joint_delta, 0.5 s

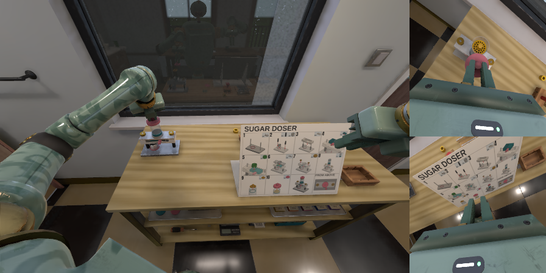R joints 108 53 -77 123 116 -108 -85, 479 -192 346, 48 10 -87, 18 -98 -1, 14. L joints 58 57 -35 112 101 -142 -49, 513 414 249, 36 34 -87, 72 -69 2, 14. Torso joints 327. Base. Camera 148 31 570, 69 28 -67, 37 -93 0

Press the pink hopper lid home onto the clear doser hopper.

R501499500499501499500500 L504488511464481499472486 B500500500
